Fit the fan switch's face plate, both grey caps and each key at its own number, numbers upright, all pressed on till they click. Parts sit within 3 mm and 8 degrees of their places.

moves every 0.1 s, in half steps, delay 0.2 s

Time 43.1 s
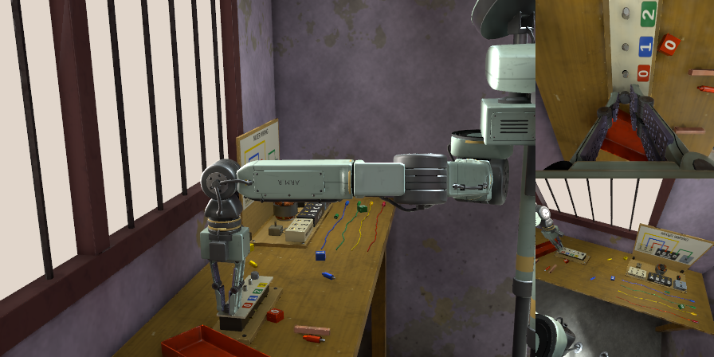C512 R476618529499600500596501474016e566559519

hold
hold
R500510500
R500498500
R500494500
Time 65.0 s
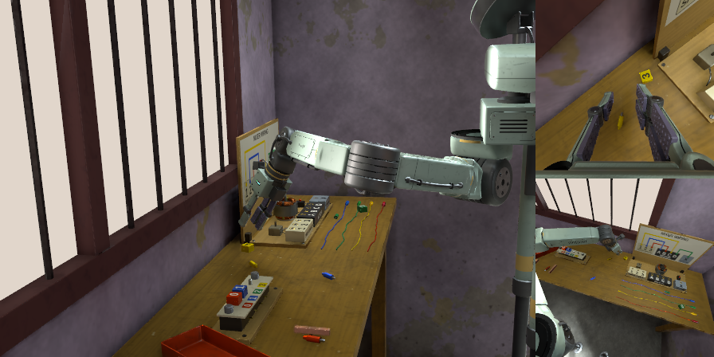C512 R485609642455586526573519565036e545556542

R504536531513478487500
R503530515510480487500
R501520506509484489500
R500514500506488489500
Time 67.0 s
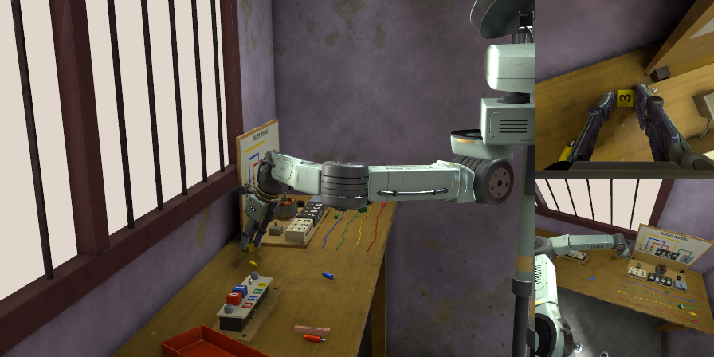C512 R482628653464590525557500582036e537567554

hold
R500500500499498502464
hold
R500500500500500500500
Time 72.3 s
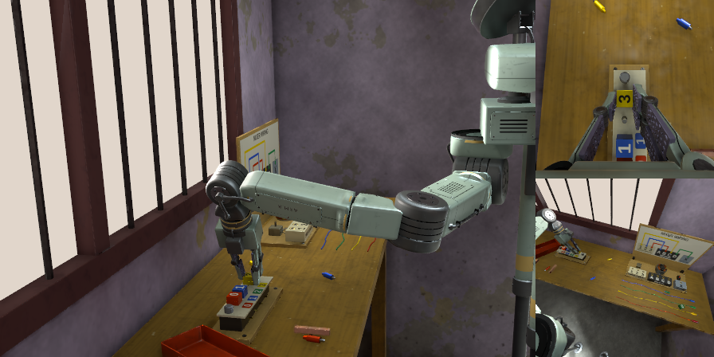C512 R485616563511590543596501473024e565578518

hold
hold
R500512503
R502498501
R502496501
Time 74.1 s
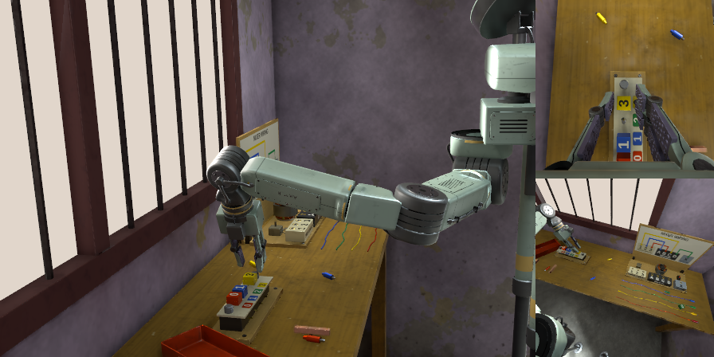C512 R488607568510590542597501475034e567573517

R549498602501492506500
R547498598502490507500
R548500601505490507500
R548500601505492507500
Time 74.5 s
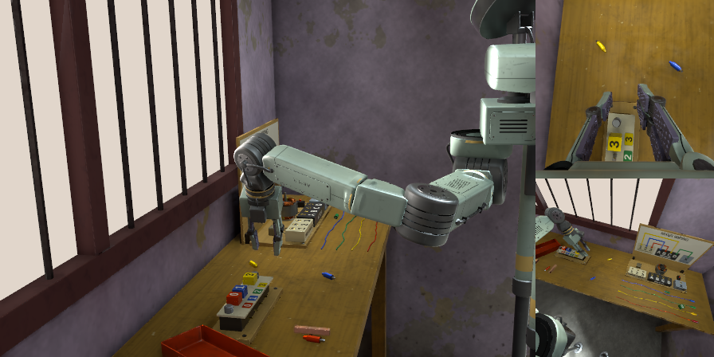C512 R498606589503591541598505481039e569574515

R548500601505492507500
R548500601508490506500
R549500602511490506500
R548498601510492503500
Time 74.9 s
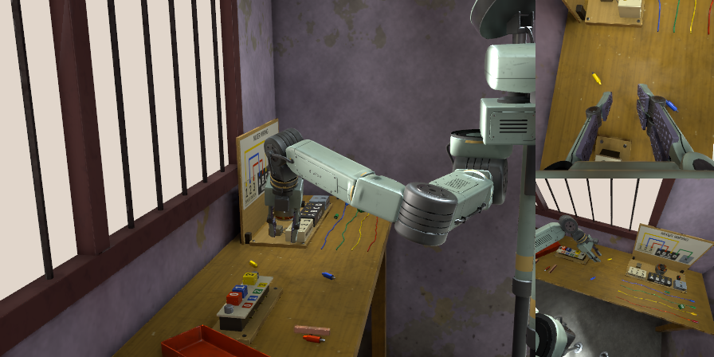C512 R508606611495590544599511488039e567573517

R548498601512494501500
R548500601512494501500
R548500601511492499500
R549500602511494496500
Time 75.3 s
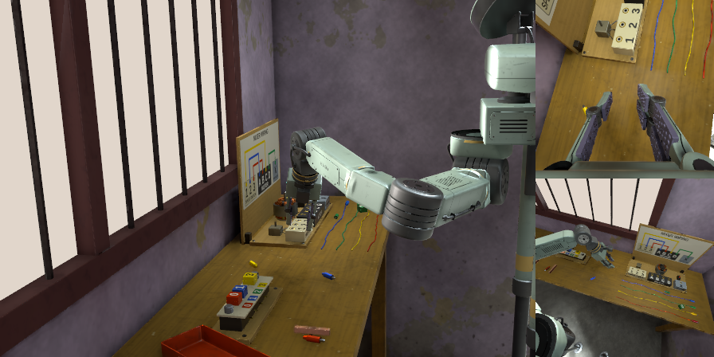C512 R519606633490586550599514495039e560571522

R548500601511494493500
R549500600511494493500
R549498600509496492500
R549500602507496491500
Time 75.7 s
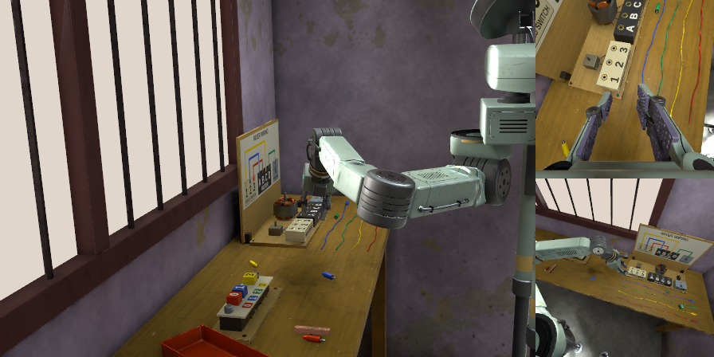C512 R530606655490583556599511501039e549568534

R548500601507496491500
R549500602507496491500
R546500600505496491500
R548500601503496490500
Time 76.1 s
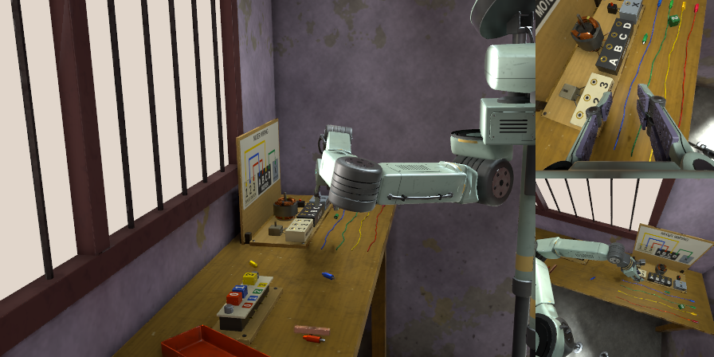C512 R541606677494580560600504505039e537564553

R549500602501496488500
R548500601499496489500
R549500600497496488500
R550500601493496489500
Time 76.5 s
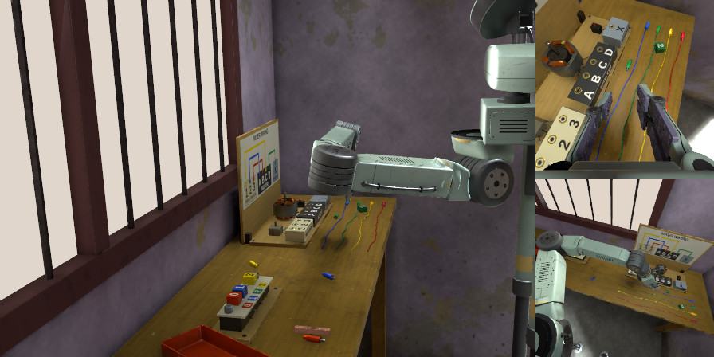C512 R552606699499580560600496508039e530561577

R547500598486494492500
R547502598478494493500
R548504601471494495500
R547514593466494498500
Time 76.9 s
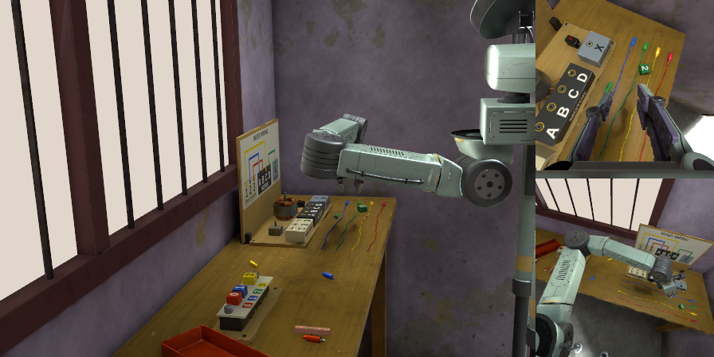C512 R562606721503584553599489512039e531557607

R541526581464492500500
R532538563463492502500
R517544536465492503500
R508540516468492502500
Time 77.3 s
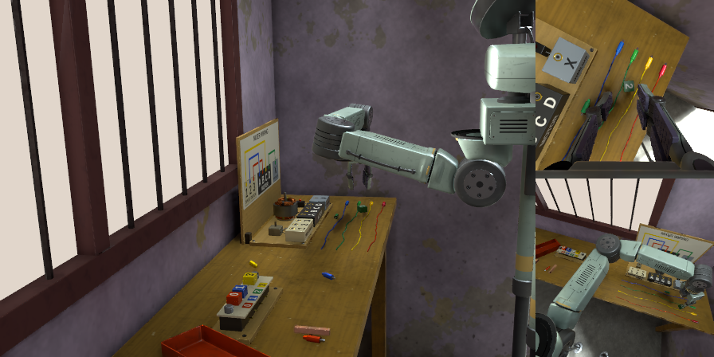C512 R572611740503595530598491520039e544555639

R502528504472494503500
R501518498478496503500
R501510498483498502500
R498504499490498500500
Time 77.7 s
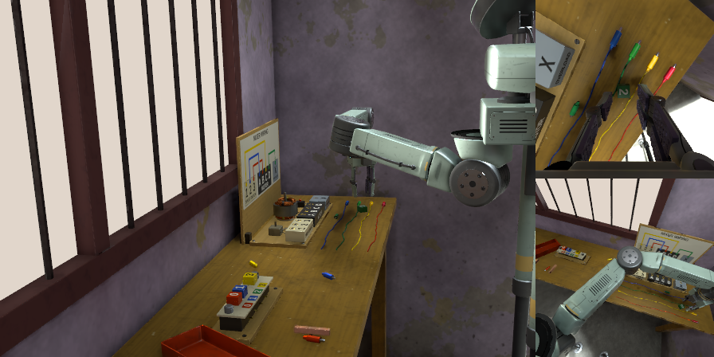C512 R574618743501600506597498526039e554557652

hold
hold
hold
R500514500
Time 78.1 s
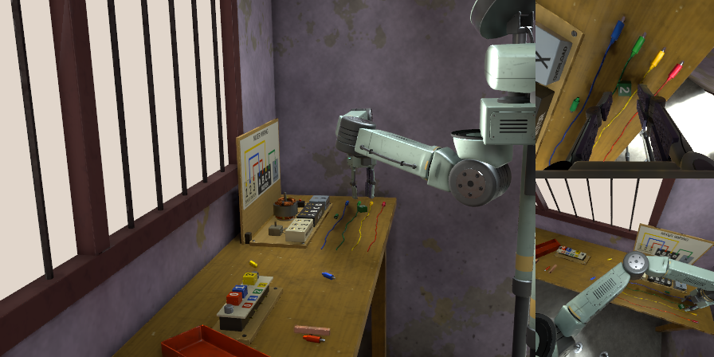C512 R574619743501600500596499527039e556558654

R500526500
R500534500
R500534500
R500532500
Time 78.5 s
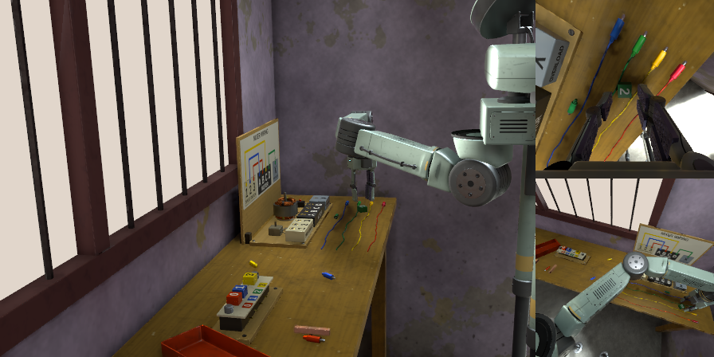C512 R574623743500600500596500527039e556560654

R498528499500500503500
R498516499
R500508500500500500500
hold
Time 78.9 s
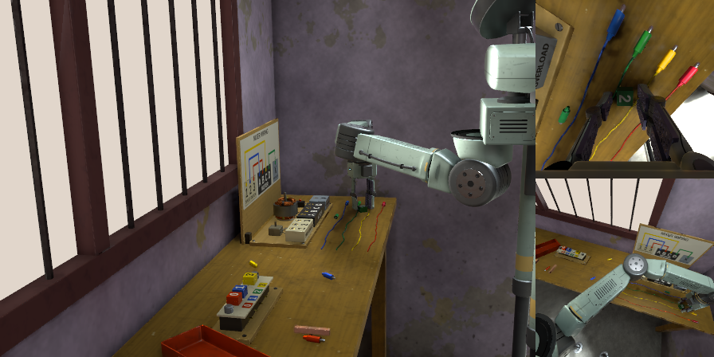C512 R574629743499600500596501527039e555563655

hold
R502500501500500500461
hold
R500500500
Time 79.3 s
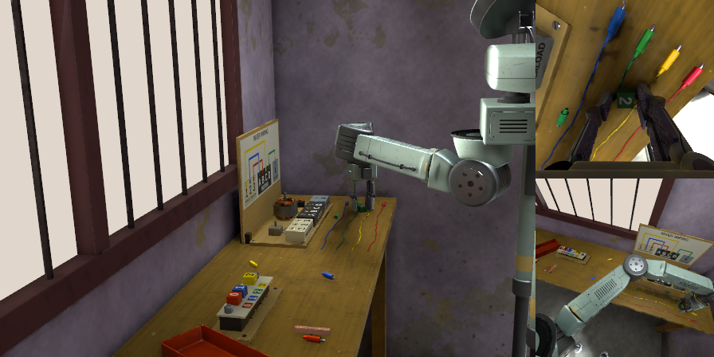C512 R574630743500600500596500527039e556563655

hold
hold
hold
hold
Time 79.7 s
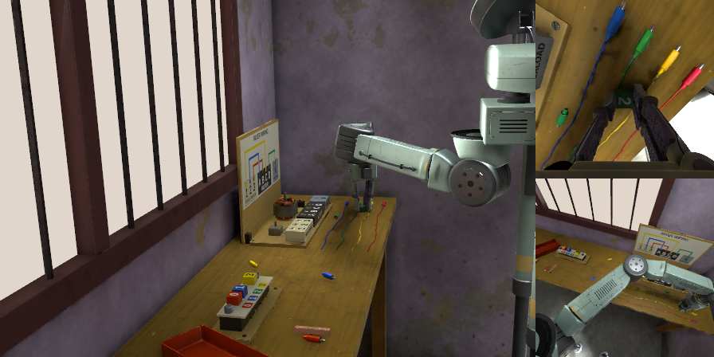C512 R574630743500600500596500527025e556563655

hold
R500482500
R500460500
R498434499504492501500
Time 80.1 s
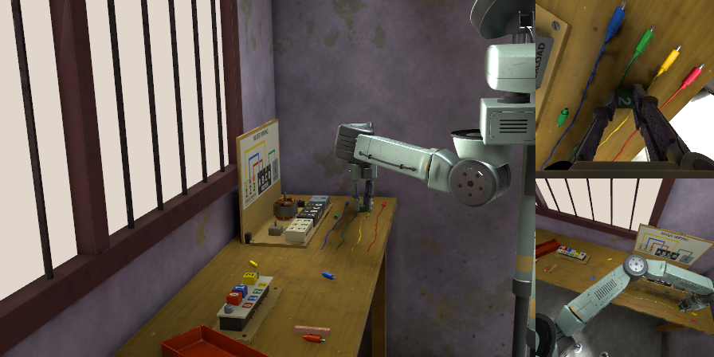C512 R574630743500600500596500527024e556562655

R496420492509484502500
R485424470513476503500
R474436449515470504500
R463458427516468502500
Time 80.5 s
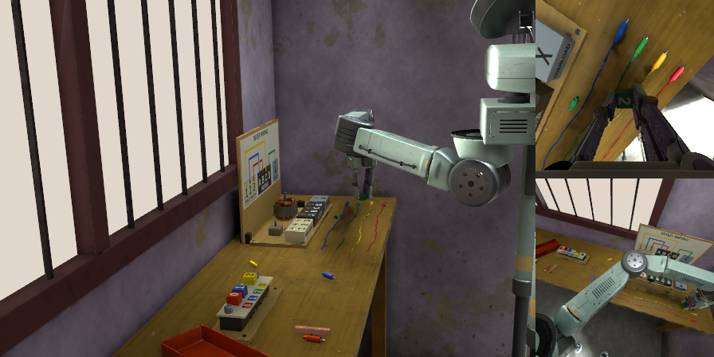C512 R573615742498600505594500535024e552553649

R458480414516468502500
R453492404516466502500e443484381
R452498403518466504500e445514383
R451500403520468503500e453520379
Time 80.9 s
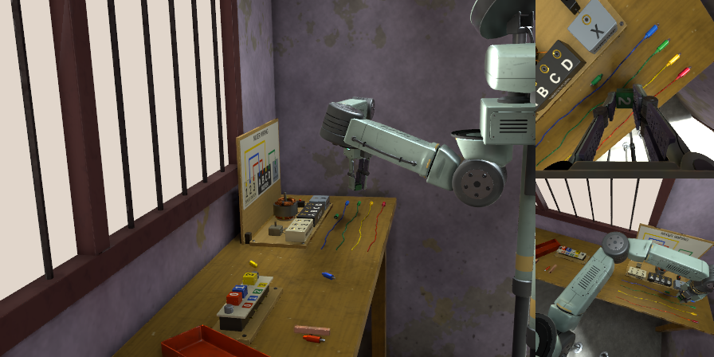C512 R565607725493598517583497556024e541546626

R453500407518468504500
R453500407516468505500
R450500405516466505500
R452500406516468505500
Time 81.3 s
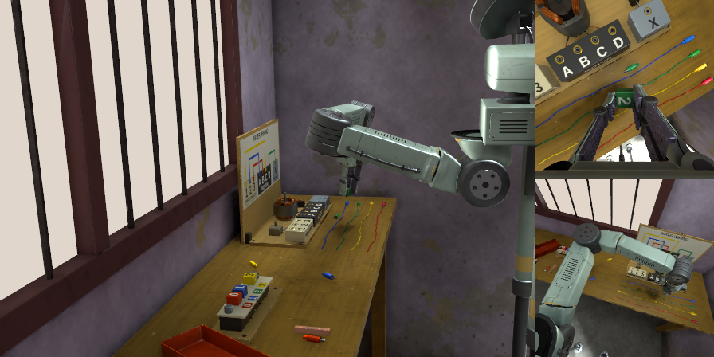C512 R555607704484595528566489574024e533547599

R453500404515468504500
R455500406510468503500
R451500403508466503500
R453502404506466502500
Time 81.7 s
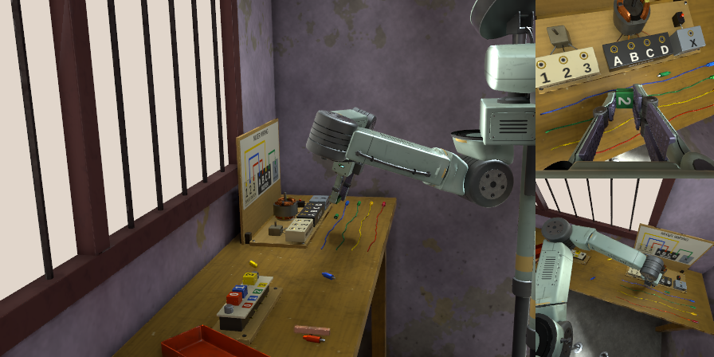C512 R544607684473590534547481586024e535546573

R453500404504468501500
R453500407501468498500
R451500403501466498500
R453502404501468498500
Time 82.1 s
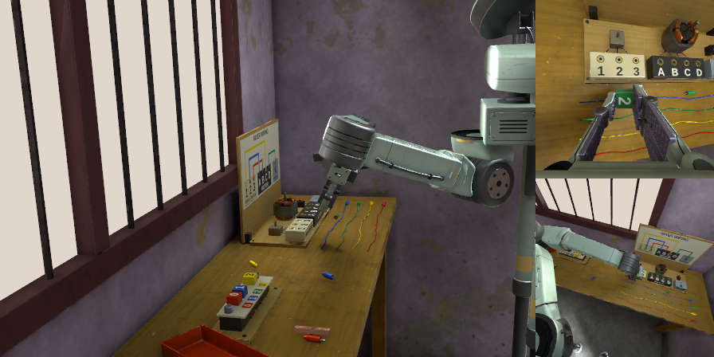C512 R534607663464588531525477594024e542547553

R453500402501468498500
R455500406501468498500
R453500404501466498500
R451500403501466498500
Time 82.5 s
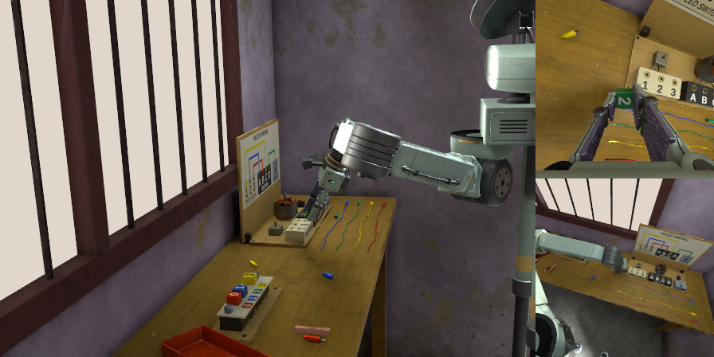C512 R524607642459588523501476597024e552549536

R453500402501466498500
R454500403501466498500
R455500406501468498500
R454500403501468496500
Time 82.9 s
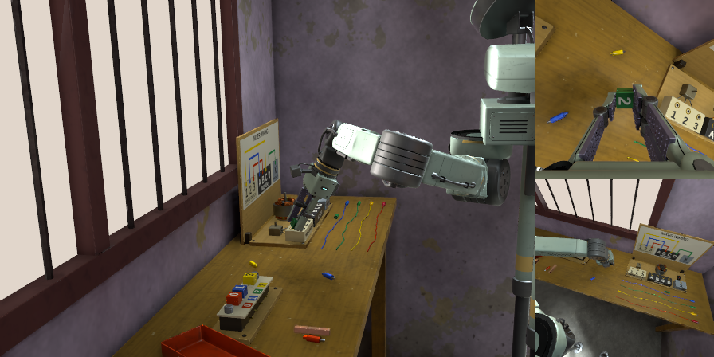C512 R514607620455588513476474594024e564551523

R454500403501468493500
R454500403501466488500
R454500403501466486500
R454500403502466484500
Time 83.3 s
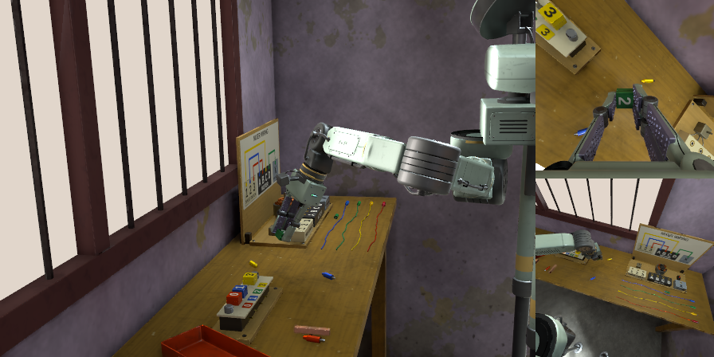C512 R504607600457590504454475585024e573552517

R457502405504468482500
R456502404506466482500
R456500407506468482500
R461502413505468481500
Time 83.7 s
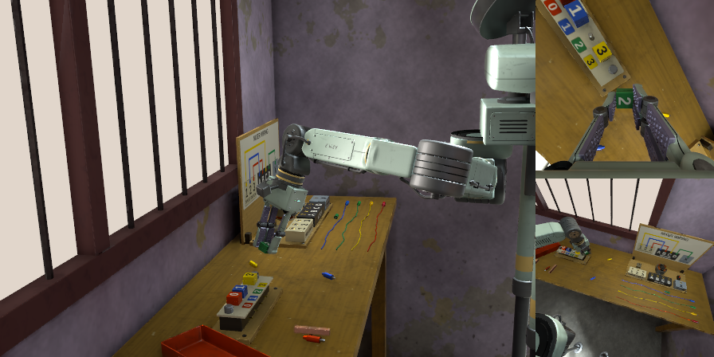C512 R494607578470595497431480569024e575554515

R464504423505466481500
R473508443505468484500
R482510458507468485500
R489510476506472487500
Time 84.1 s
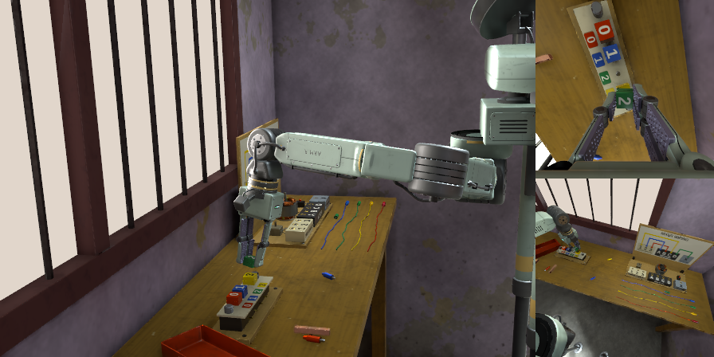C512 R486608560485599497413488549024e572554516

R493510487504476485500
R498508496503484487500e484494513
R501506498502490491500
R500502500501496496500
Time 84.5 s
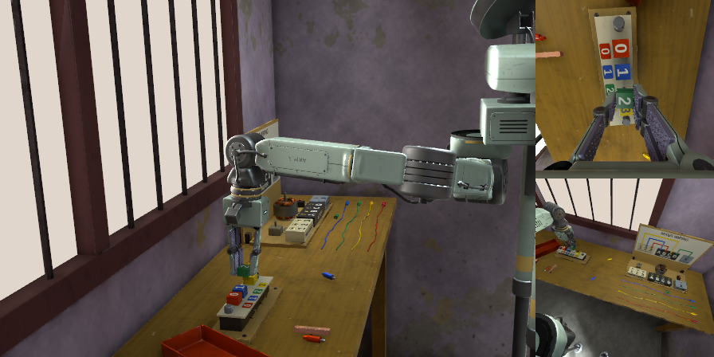C512 R484610556496600499405497530024e568555519

R500500500
hold
hold
hold
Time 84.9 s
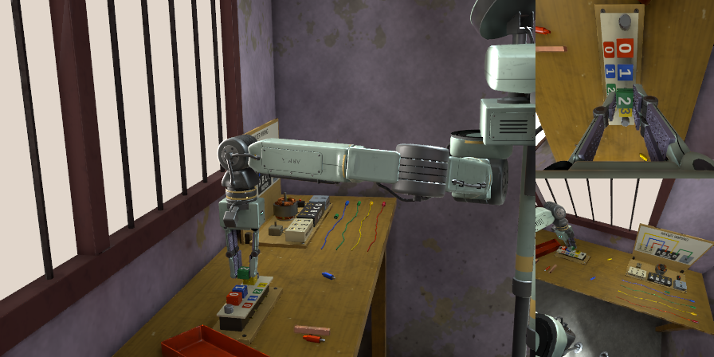C512 R484610555500600500404500528024e567554520

R499510502500498500500
R499520502
R499524502
R500518500
R500516500
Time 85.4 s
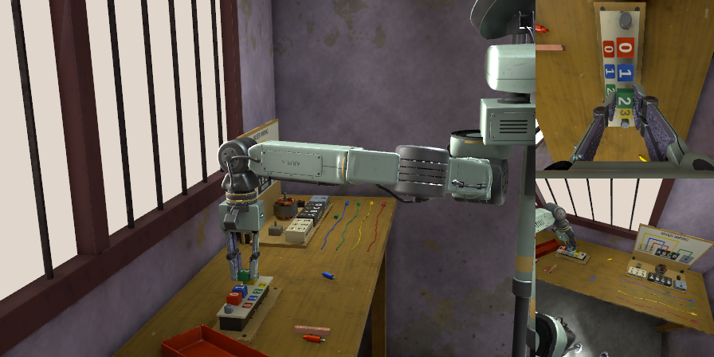C512 R484613556500600500404500527024e567556520

R500514500
R500516500
R500516500
R500518500
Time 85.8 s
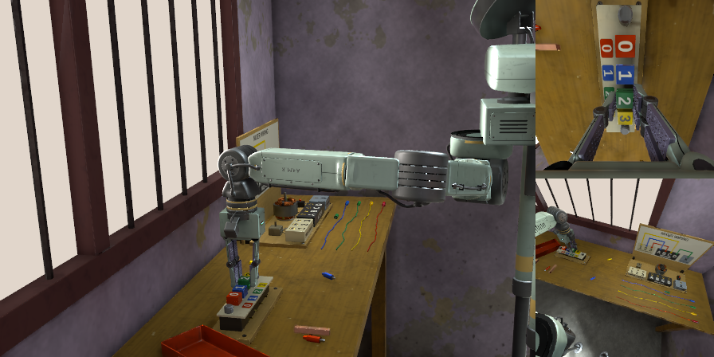C512 R483617556499600500404500527024e567557519

R500524500
R500526500
R500528500
R500528500
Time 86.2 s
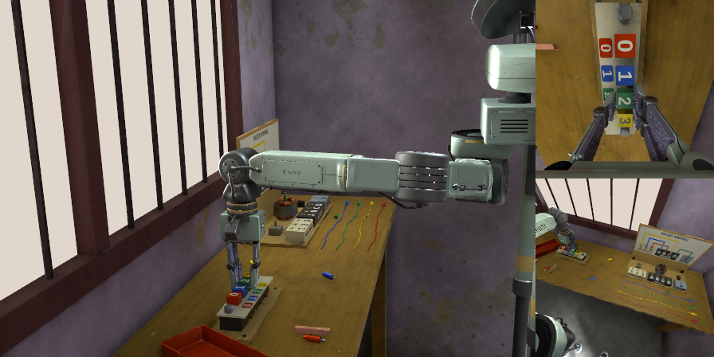C512 R483617556499600500404499527025e567558519

hold
hold
R500512500
R500498500
R500494500
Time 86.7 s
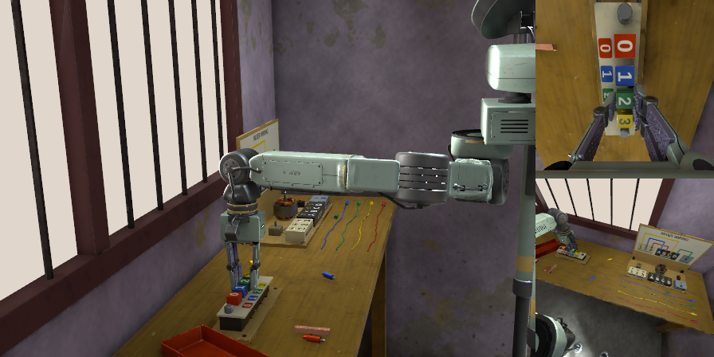C512 R483618556499600500404499527025e567558519

hold
R500494500501500498500
hold
R500494500501500498510
R500494500501500498508
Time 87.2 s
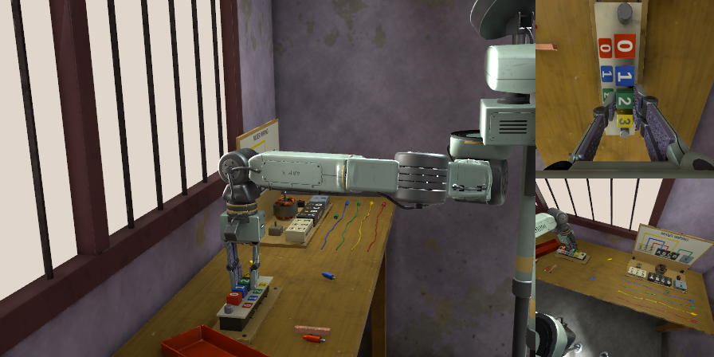C512 R483618556499600500404499527024e567558519

hold
hold
R500500500499500502500
R500482500498500506500
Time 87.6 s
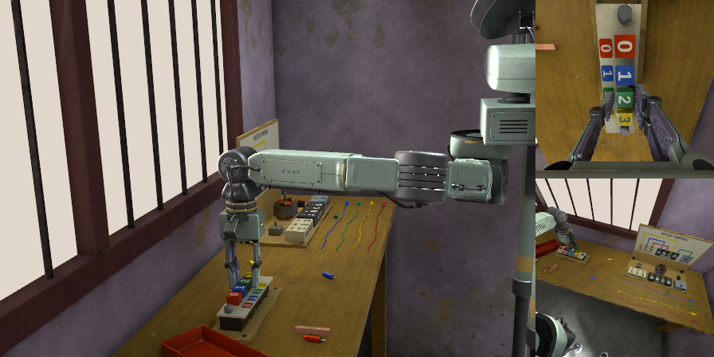C512 R483617556500600500404500527033e566557519

R502458501497500513527
R504434508494500521500
R506420518493500528500
R518434529494500531500
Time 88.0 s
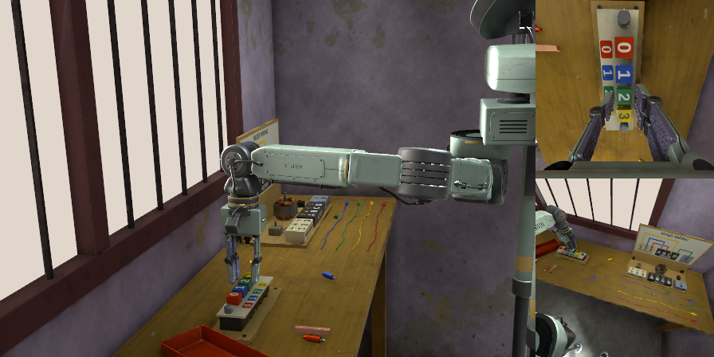C512 R483611556493600498404493527035e571552518

R531460529494500531500
R536482513492500529500
R538494494493500528500
R531500486493500525500
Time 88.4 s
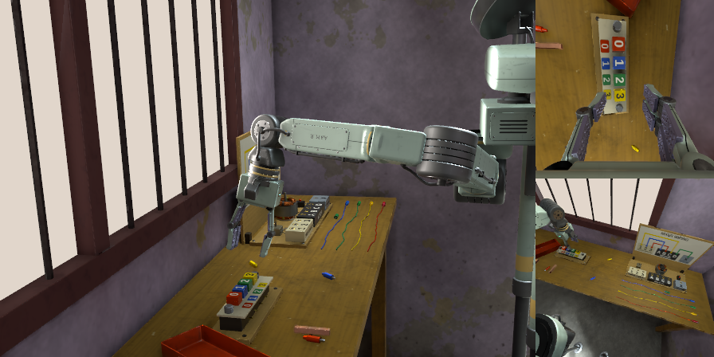C512 R488598561470595493408473528060e583545514

R519500489494500521500
R509500492497500513500
R504500495499500507500
R501500498
